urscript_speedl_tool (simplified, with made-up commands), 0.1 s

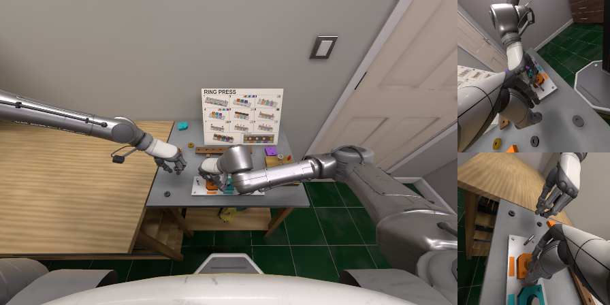R -73 564 317, 0 100 0, -87 0 50, 4, tips 17 36 122, 18 65 123, 7 48 68, -11 47 60. L -218 514 339, 0 100 0, -100 0 0, 16, tips 16 -34 134, 25 -66 136, 7 -67 135, -11 -43 72. Base. Head 0 50. Camera 607, 0 77 64, 100 0 0

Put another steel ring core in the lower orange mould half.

right: speedl(in_tool([-0.006, -0.002, 0.020, -0.03, 0.02, 0.00]), a=5)
right: rq_move(254)
right: set_thumb([0.000, 0.000, 0.000])
right: set_index([0.000, 0.000, 0.000])
right: set_middle([0.000, 0.000, 0.000])
right: set_ring([0.000, 0.000, 0.000])
left: speedl(in_tool([0.000, 0.000, 0.000, 0.00, 0.00, 0.00]), a=5)
left: rq_move(214)
left: set_thumb([0.000, 0.000, 0.000])
left: set_index([0.000, 0.000, 0.000])
left: set_middle([0.000, 0.000, 0.000])
left: set_ring([0.000, 0.000, 0.000])
set_base([0.000, 0.000, 0.00])
set_head([0.00, 0.00])
